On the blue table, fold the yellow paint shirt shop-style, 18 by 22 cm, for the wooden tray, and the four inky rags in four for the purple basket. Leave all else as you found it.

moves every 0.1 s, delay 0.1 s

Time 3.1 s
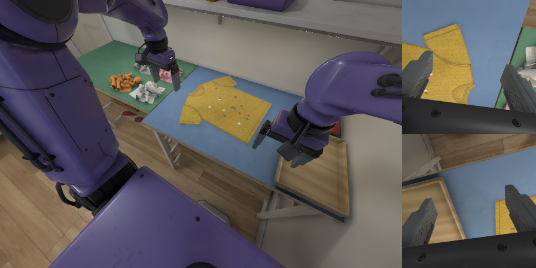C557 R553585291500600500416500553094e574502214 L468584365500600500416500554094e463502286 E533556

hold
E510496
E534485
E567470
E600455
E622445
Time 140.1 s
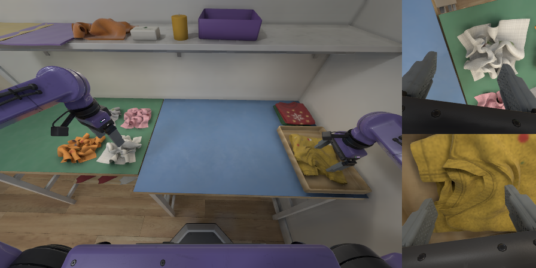C551 R631622321500600508503492600094e636585234 L419599325500600500409500541085e376547253 E500550

R500487500
hold
hold
hold
hold
R500500505500500500460
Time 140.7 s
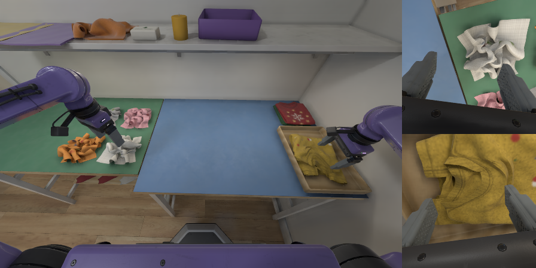C551 R631619321500600508503492600094e636583235 L419599325500600500409500541085e376547253 E500550

R501500511499500500460
R502502518498500500466
R502504524497501500500
R502506526496501500500
R502509527496500499500
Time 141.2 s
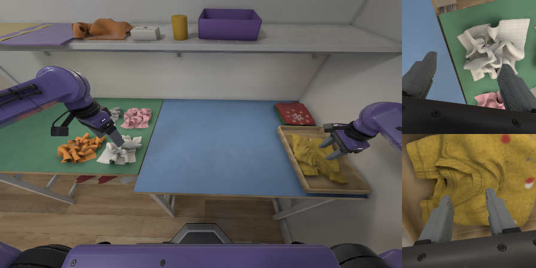C551 R632620327500600506503494600045e637575242 L419599325500600500409500541085e376547253 E500550

R502515522497500500500
R502520518
R501521511
R501518506
R500511503
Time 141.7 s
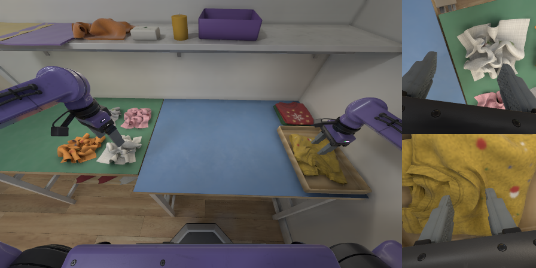C551 R632626335500600502504498600045e635567250 L419599325500600500409500541085e376547253 E500550

R500506501
hold
hold
hold
hold
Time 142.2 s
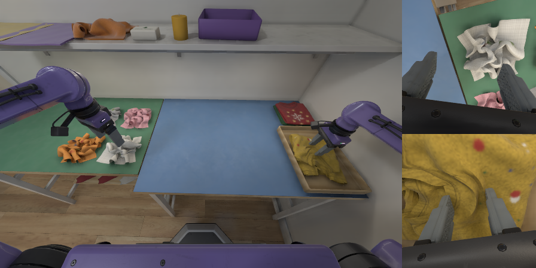C551 R632629335500600502504498600045e635567250 L419599325500600500409500541085e376547253 E500550

R500501500
R500503500
R500506500
R500507500
R500508500499500499500
R500508499
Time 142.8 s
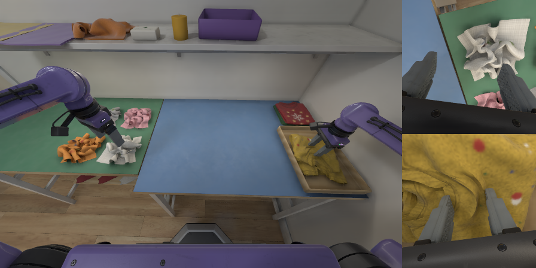C551 R632631335500600502504498600045e635567251 L419599325500600500409500541085e376547253 E500550

R499508500
R499507500500499500500
R500507500
R500505500
R500504500
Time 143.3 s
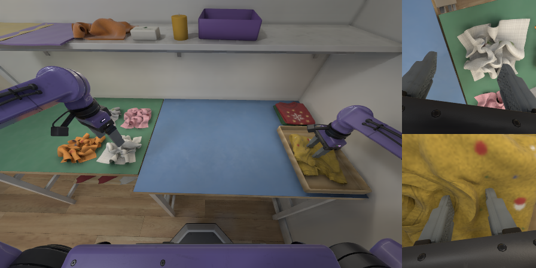C551 R632634335500600501503499600045e635567251 L419599325500600500409500541085e376547253 E500550

hold
hold
hold
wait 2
R500500496500500500537
R499500493
